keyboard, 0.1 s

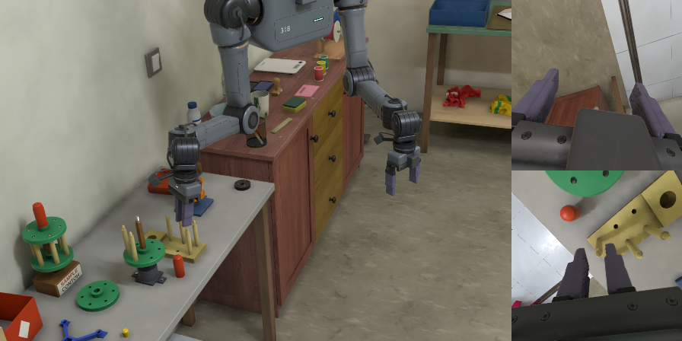R -268 950 1425, -14 98 -10, -60 0 80, 24. L 381 995 1614, 0 100 0, -80 0 -60, 94. Base. Camera 1092, -3 49 87, 100 7 0

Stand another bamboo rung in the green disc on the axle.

R> f1 w1
